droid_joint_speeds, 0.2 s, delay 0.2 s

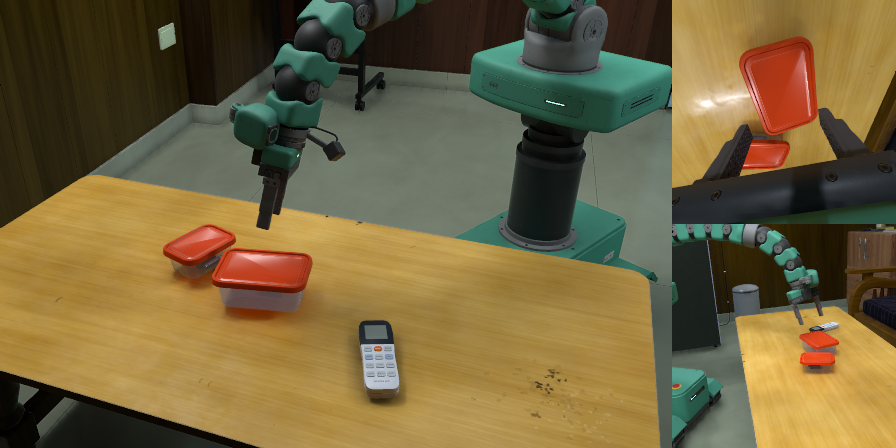R joints 10 26 -7 7 2 19 53, 840 -8 147, 30 -1 -95, 73 65 22, 78. Torso joints 76. Camera 1405 793 680, -58 -65 -49, -75 66 0

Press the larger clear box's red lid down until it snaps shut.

[0.00, -0.03, 0.00, 0.02, 0.02, 0.00, -0.01, 0.00, 0.000]
